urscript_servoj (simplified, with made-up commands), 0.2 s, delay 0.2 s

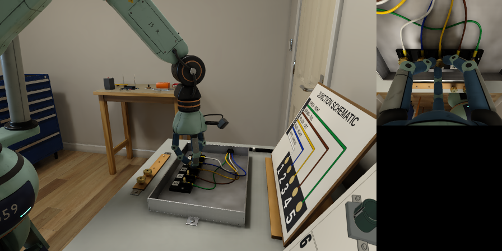R joints -27 37 97 -5 40 150, 460 240 39, 1 0 -100, -49 -87 -1, 15, tips 0 -16 146, 17 7 147, -13 4 145. Torso joints 290. Base. Camera 622 -348 343, -26 91 -31, 96 26 -3
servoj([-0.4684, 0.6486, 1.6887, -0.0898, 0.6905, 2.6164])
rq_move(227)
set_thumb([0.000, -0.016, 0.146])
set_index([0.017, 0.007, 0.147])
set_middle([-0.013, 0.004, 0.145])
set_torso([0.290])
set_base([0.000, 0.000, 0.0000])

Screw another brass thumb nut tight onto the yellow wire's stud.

servoj([-0.4676, 0.6481, 1.6895, -0.0882, 0.6915, 2.6193])
rq_move(224)
set_thumb([0.000, -0.019, 0.146])
set_index([0.019, 0.007, 0.146])
set_middle([-0.013, 0.009, 0.145])
set_base([0.000, 0.000, -0.0001])
